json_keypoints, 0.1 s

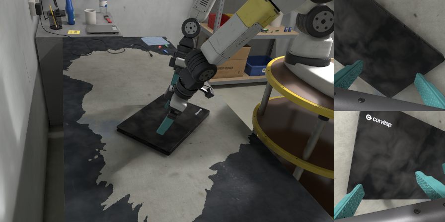R 624 -220 781, 28 21 -93, 33 89 31, 110. L 707 -45 783, 21 -36 -91, 47 85 -23, 110. Camera 989 710 1323, -30 -79 -54, -95 30 9
{"right": {"points": [589.9, -245.8, 893.5, 602.4, -278.0, 761.5, 645.7, -162.1, 801.4]}, "left": {"points": [682.3, -0.9, 891.9, 738.1, 10.7, 767.9, 676.8, -99.9, 798.1]}}

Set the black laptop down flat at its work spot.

{"right": {"points": [558.7, -231.3, 889.1, 559.9, -270.7, 758.4, 632.5, -168.5, 793.0]}, "left": {"points": [729.1, 1.5, 888.8, 778.8, 6.9, 761.9, 693.4, -86.7, 791.0]}}
